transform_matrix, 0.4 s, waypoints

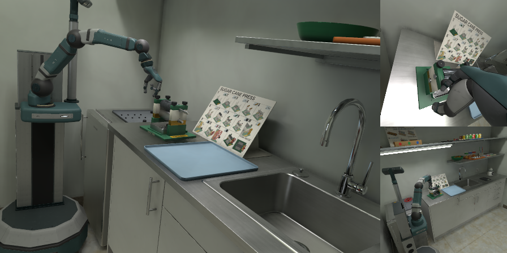R 431 488 1107, -15 -18 -97, 61 76 -24, 20, tips 15 20 124, 16 68 125, 7 43 75. Base. Camera 1955 -131 1371, -84 49 -25, 47 87 12
matrix: -0.778 0.610 -0.150 0.431 0.628 0.757 -0.183 0.488 0.002 -0.237 -0.972 1.107; gripper: 0.020; thumb: 0.015 0.020 0.124; index: 0.016 0.068 0.125; middle: 0.007 0.043 0.075
base: 0.000 0.000 0.000

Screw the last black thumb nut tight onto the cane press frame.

matrix: -0.788 0.597 -0.150 0.427 0.615 0.764 -0.193 0.500 0.000 -0.244 -0.970 1.104; gripper: 0.028; index: 0.015 0.084 0.126
base: 0.000 0.000 -0.001
